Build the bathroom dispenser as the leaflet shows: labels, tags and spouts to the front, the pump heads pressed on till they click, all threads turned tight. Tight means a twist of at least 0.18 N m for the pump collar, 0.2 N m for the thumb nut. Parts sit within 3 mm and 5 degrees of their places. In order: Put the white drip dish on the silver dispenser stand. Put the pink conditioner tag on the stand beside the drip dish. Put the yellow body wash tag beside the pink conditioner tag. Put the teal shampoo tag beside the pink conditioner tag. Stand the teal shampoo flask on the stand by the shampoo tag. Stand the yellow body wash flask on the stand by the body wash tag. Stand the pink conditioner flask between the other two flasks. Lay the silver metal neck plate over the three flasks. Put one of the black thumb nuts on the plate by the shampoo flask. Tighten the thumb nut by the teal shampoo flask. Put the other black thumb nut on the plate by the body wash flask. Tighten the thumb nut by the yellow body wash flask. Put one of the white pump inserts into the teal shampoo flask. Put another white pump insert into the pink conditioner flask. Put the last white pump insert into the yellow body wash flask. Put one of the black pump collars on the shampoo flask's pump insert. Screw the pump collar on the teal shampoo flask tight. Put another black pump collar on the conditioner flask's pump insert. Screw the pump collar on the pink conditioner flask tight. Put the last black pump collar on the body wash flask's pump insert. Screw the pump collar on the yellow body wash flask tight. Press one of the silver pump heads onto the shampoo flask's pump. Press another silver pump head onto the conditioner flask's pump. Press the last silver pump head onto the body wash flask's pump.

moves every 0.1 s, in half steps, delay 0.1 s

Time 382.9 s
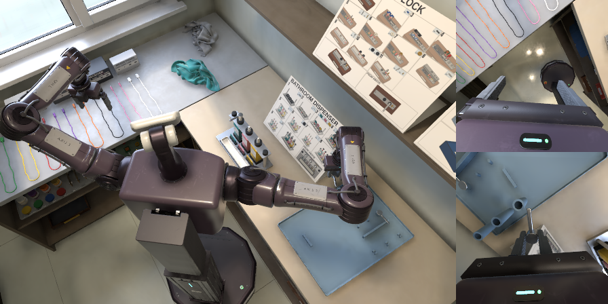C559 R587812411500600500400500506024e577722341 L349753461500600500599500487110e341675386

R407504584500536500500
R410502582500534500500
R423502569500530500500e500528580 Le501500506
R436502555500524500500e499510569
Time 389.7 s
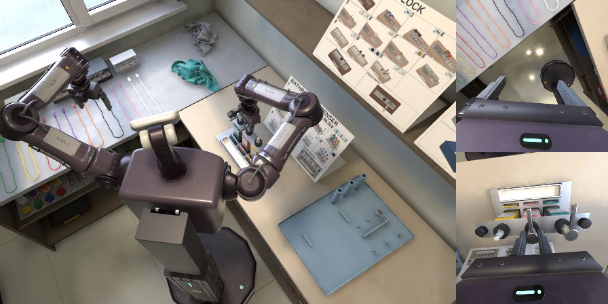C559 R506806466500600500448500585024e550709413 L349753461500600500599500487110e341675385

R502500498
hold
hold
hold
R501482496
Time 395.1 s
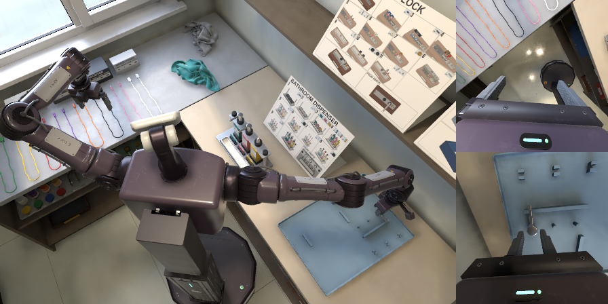C559 R643840376500600500414500450034e579735355 L350753461500600500599500487110e341674386

R498528500
R498520500
R498512498
R498506498
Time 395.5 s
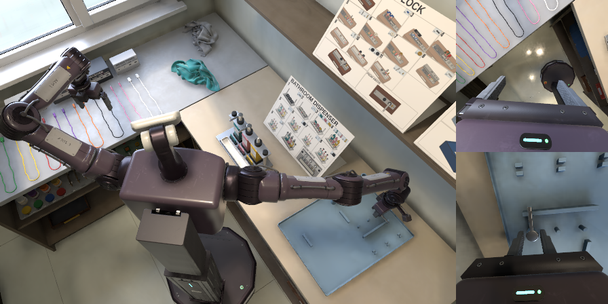C559 R643846376500600500414500450034e578738357 L350753461500600500599500487110e341674386

R497504497
hold
hold
R498496500500500500466
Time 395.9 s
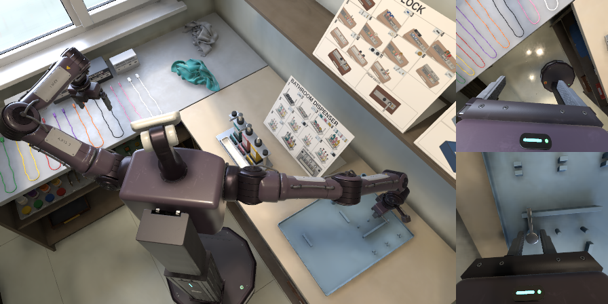C559 R643847376500600500414500450034e578739358 L350753461500600500599500487110e341674386

hold
R498498498
hold
hold
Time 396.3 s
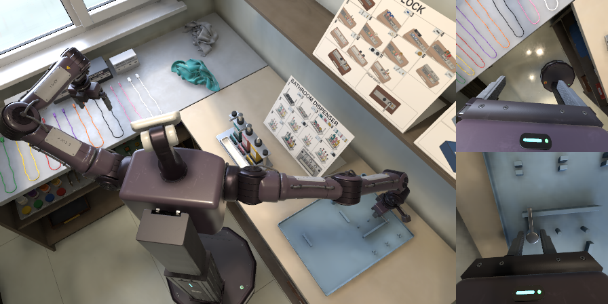C559 R643847376500600500414500450031e578739358 L350753461500600500599500487110e341674386

hold
hold
hold
R498482498
R496462499
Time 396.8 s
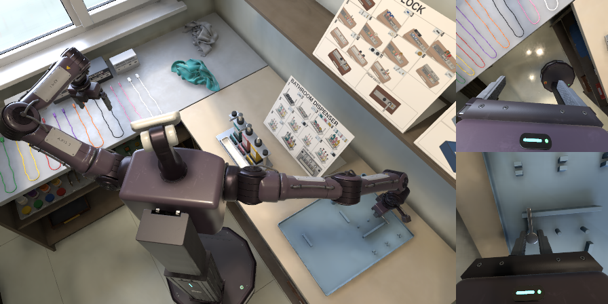C559 R643847376500600500414500450024e578738357 L350753461500600500599500487110e341674386

R488434506
R475412511
R450408524500502500500
R426416539500504500500
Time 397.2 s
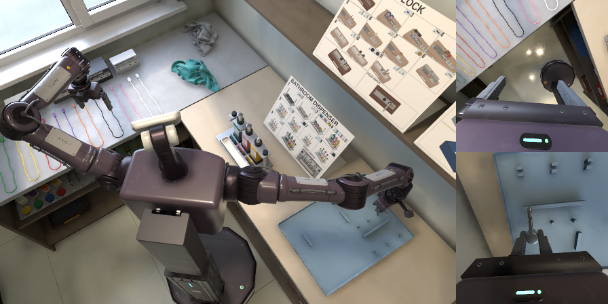C559 R639831378500600500413500450024e578726346 L350753461500600500599500487110e341674386

R411426548500506502500e489470448
R404436552500506502500e489482459
R402442554500510502500
R400446553500514502500e493478484
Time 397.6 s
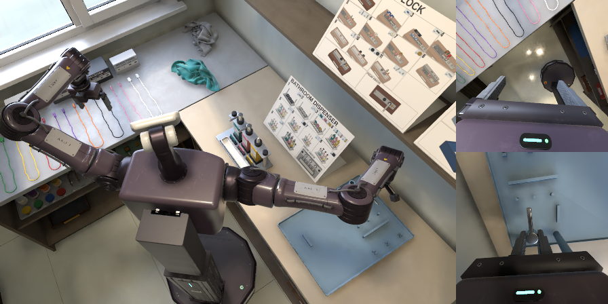C559 R620816389501600500411501454024e575720335 L350753461500600500599500487110e341674386

R397452555500520500500e496470499
R395458556500528502500e499470512
R393466558500534502500e503478523
R391472557500538502500e506486530
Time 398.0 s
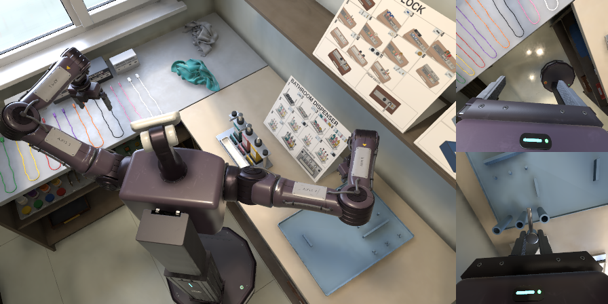C559 R598805402501600500404501471024e575714337 L349753461500600500599500487110e341674386

R392480560502544500500e509502541
R397484557502546500500e512516546
R424490538500534502500e512522540
R454494522500522502500e508524526
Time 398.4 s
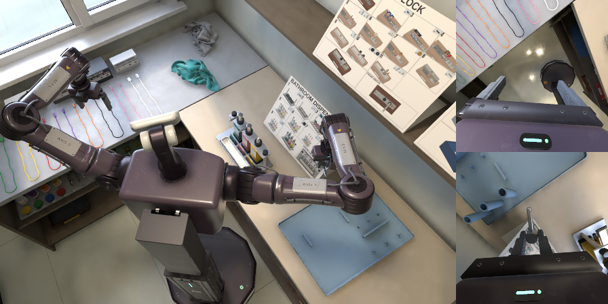C559 R575801415501600500400501502024e577715345 L349753461500600500599500487110e341674386

R468494515502516500500e505524522
R468496513500514500500e505518524
R470494516500516500500e504512526
R468496515500516502500e504512526
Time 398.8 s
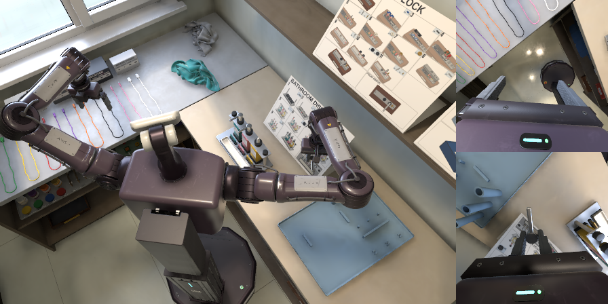C559 R568800420500600500401500515024e578718350 L349753461500600500599500487110e341674385

R468494515502514500500e501498525
R466496515500516500500e497476530
R461492518500518500500e492450537
R458492521502518500500e487436540
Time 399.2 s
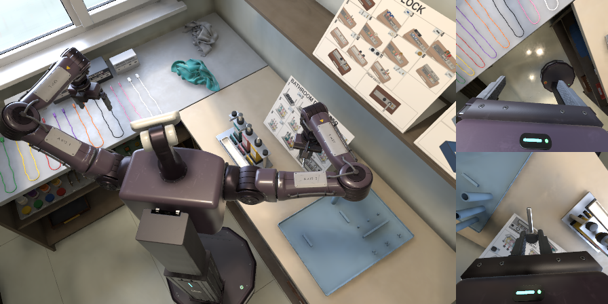C559 R560800424500600499404500528024e578713356 L349753461500600500599500487110e341674385

R458492521502518500500e482436543
R458492521502518500500e483450541
R442490532502528500500
R415486549500542502500
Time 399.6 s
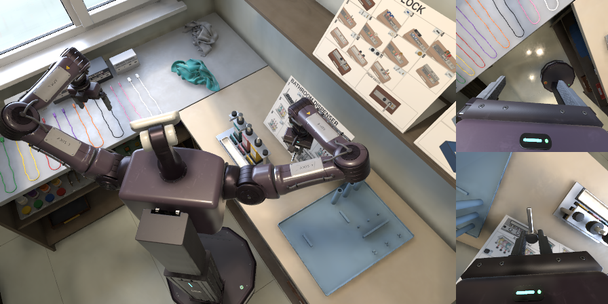C559 R551798430501600500409500542024e573701367 L349753461500600500599500487110e341674386

R395486556500548502500
R390486559500548500500e449468599
R397484555502546500500e451484589
R409486547502544502500e452490575
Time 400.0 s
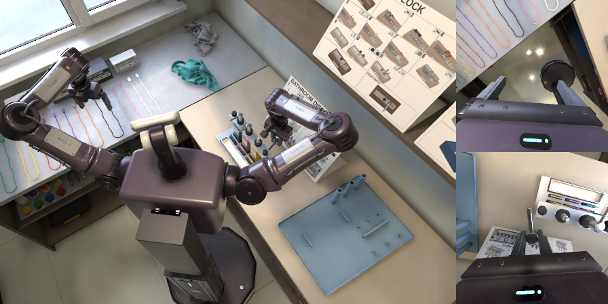C559 R528795443501600500430501571024e563693388 L349753461500600500599500487110e341674385

R435496535502534502500e460496559
R461508520500520500500e472504543
R483514511500510500500
R498516502
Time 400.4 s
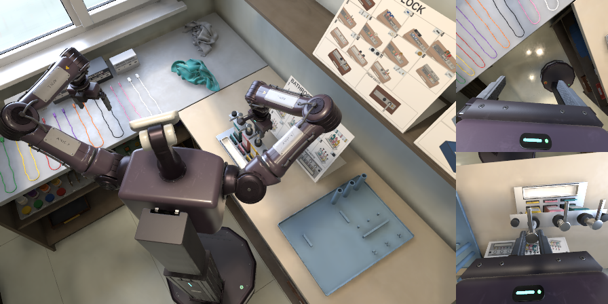C559 R515796450500600499447501585024e557693398 L349753461500600500599500487110e341674385

R502512498
R503508497502500500500
hold
hold
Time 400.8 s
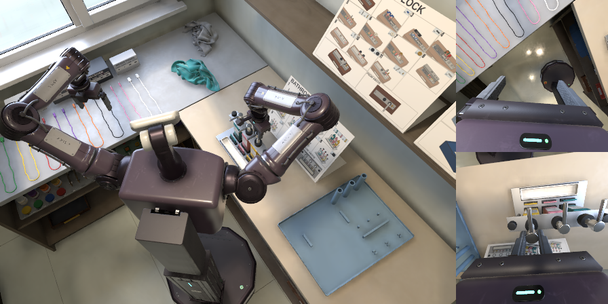C559 R515798450500600500448500585024e557694399 L349753461500600500599500487110e341674385

hold
hold
R502500498
R504500499
R505500497
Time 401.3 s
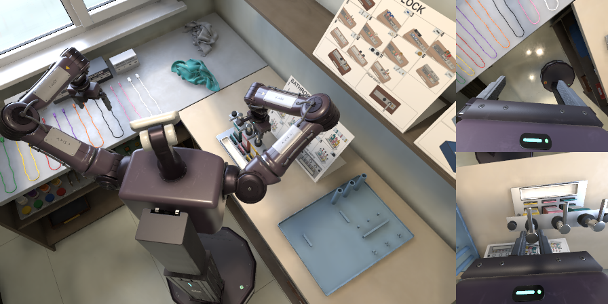C559 R515798451500600500448500585024e557694398 L349753461500600500599500487110e341674385

hold
hold
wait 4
R502508498
R502518498
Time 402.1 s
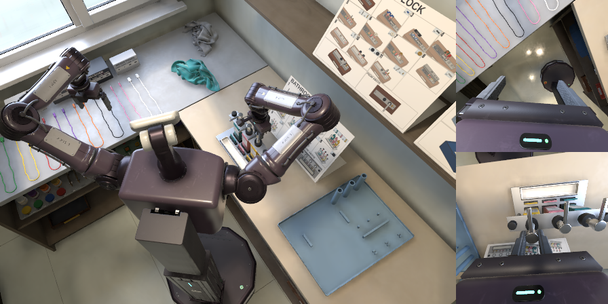C559 R515799451500600500448500585024e557694399 L349753461500600500599500487110e341674385

R502520498
R500516498
R500510498
R501506496
